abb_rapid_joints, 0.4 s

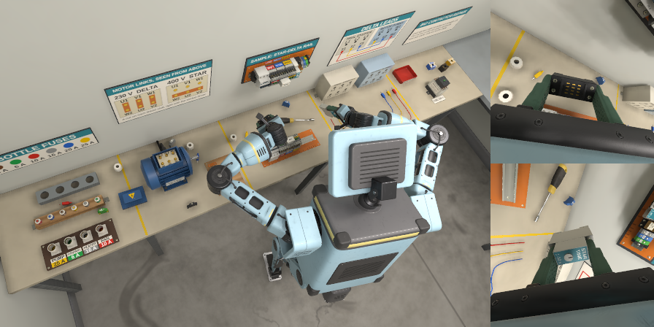R joints 121 38 -95 113 -124 68 -53, 573 -106 294, 71 18 -68, 42 67 61, 44. L joints 105 52 -84 117 -132 73 98, 578 222 254, 72 -4 -69, 32 -87 38, 63. Torso joints 466. Base. Camera -154 644 1560, 37 -20 -91, -18 -97 14
T_ROB_R: MoveAbsJ [120.6,37.7,-94.9,113.2,-123.8,67.9,-53.0], vmax, fine, tool0;
T_ROB_R: g_MoveTo 44.2;
T_ROB_L: MoveAbsJ [105.4,51.7,-83.6,116.8,-132.0,73.5,98.4], vmax, fine, tool0;
T_ROB_L: g_MoveTo 62.7;
Set_torso [465.8];
Set_base [0.0,0.0,0.0];

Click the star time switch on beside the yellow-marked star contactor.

T_ROB_R: MoveAbsJ [120.7,37.5,-94.9,113.2,-123.8,68.1,-52.9], vmax, fine, tool0;
T_ROB_R: g_MoveTo 33.6;
T_ROB_L: MoveAbsJ [105.4,52.0,-83.5,117.0,-132.0,73.3,98.3], vmax, fine, tool0;
T_ROB_L: g_MoveTo 53.5;
Set_base [-4.0,-26.7,-1.2];
